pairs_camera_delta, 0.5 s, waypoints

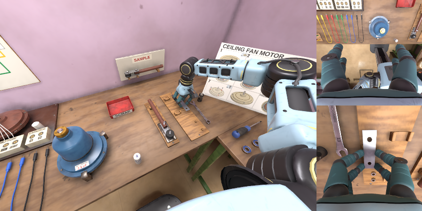R 136 -19 685, -1 68 73, -90 32 -30, 20, tips 19 -18 130, 19 19 131, -19 19 130, -19 -18 130. L -370 -67 139, 0 68 73, 91 -31 29, 112, tips 19 66 131, 19 -66 131, -19 -66 131, -19 66 131. Base. Head -25 47. Camera 515, 0 -68 -73

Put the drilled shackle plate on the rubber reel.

R: position x=-30 y=-3 z=-74 grip=-14 thumb thumb_x=+0 thumb_y=+12 thumb_z=-4 index index_x=+0 index_y=-20 index_z=-8 middle middle_x=+0 middle_y=-18 middle_z=-7 ring ring_x=+0 ring_y=+18 ring_z=-7 | L: position x=+0 y=+0 z=+0 rotation rx=+0.1 ry=+0.0 rz=+0.0 | base forward=+0 left=+0 turn_left=+0.0
